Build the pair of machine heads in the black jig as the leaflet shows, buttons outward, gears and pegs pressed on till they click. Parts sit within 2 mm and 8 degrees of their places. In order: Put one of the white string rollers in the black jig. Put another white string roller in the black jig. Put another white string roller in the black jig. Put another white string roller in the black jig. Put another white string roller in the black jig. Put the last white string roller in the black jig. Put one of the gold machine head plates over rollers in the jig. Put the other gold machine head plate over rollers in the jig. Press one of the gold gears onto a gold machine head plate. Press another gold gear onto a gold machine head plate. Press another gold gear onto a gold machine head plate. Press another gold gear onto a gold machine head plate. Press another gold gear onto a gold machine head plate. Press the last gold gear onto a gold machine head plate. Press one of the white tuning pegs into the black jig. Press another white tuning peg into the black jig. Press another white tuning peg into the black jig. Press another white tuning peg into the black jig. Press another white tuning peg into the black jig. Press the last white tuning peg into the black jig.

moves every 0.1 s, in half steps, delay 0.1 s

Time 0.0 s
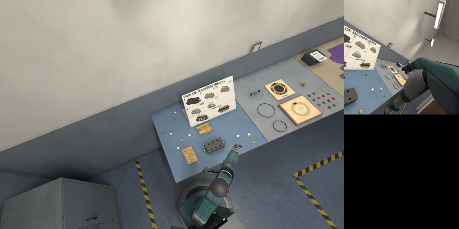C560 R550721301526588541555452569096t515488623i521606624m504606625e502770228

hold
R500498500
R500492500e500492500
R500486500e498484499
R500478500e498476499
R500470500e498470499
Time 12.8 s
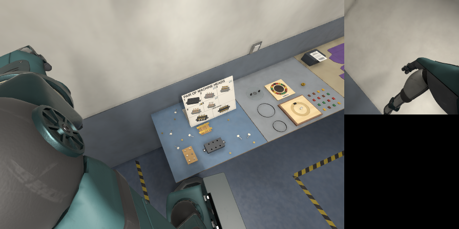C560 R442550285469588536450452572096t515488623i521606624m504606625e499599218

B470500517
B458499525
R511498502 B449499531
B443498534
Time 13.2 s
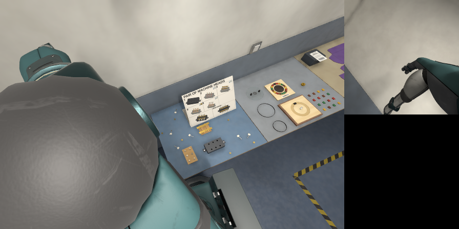C560 R454550286467588534446452569096t515488623i521606624m504606625e511599221

B439498536
B438498535
B440498533
B445498531
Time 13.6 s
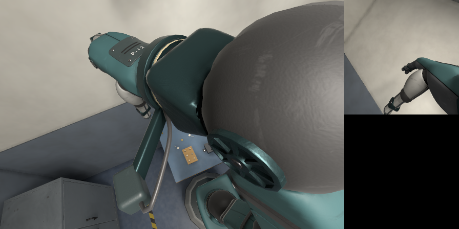C560 R477550289463588530438452562096t515488623i521606624m504606625e544599233

B453499526
B464499520
B476500514
B489500505
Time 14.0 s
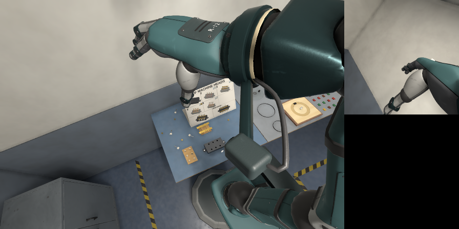C560 R489550291461588528434452558096t515488623i521606624m504606625e558599239

B492500494
B484500478
B471501461
R517498511 B460502448
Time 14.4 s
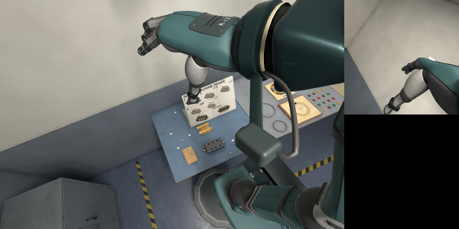C560 R497550298463588530437452562096t515488623i521606624m504606625e566599243

B452502440
B449503436
B449503435
B453503441
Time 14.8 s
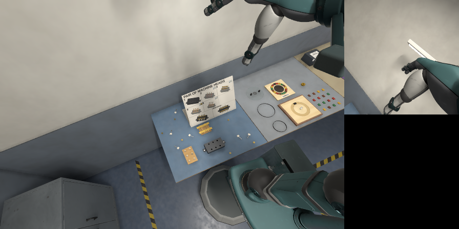C560 R527550319469588537451452573096t515488623i521606624m504606625e583599251

B461502452
B473501466
R491500496 B486500483
hold
